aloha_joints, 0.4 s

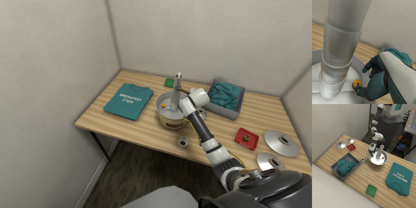R joints 11 25 97 -1 -68 57, 527 -431 179, 30 7 -95, 66 -74 16, 22, tips 15 21 124, 15 73 125, 6 43 74, -10 40 66, -22 39 60. Torso joints 447. Base. Head -23 46. Camera 66 -36 751, 64 -27 -72, -39 -92 0
[0.194, 0.443, 1.701, -0.024, -1.181, 0.989, 0.23, 0.015, 0.021, 0.124, 0.015, 0.073, 0.125, 0.006, 0.043, 0.074, -0.010, 0.040, 0.066, -0.022, 0.039, 0.060, 0.447, 0.000, 0.000, 0.000, -0.399, 0.799]

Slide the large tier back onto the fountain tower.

[0.171, 0.592, 1.734, 0.313, -1.101, 0.709, 0.23, 0.015, 0.022, 0.124, 0.015, 0.072, 0.125, 0.006, 0.044, 0.074, -0.010, 0.040, 0.066, -0.021, 0.039, 0.060, 0.447, 0.000, 0.000, 0.001, -0.397, 0.799]
